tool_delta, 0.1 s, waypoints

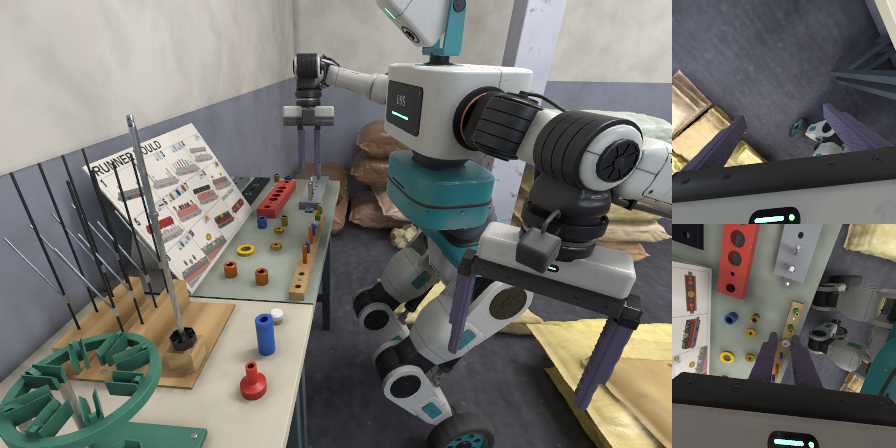R -68 292 924, 1 99 -13, 100 0 6, 24. L 216 333 301, 0 100 0, -83 0 55, 128. Base. Camera 450, 0 44 90, 100 -1 0

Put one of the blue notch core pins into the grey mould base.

R435503525501507508500 L500500500499499501500 B500500500
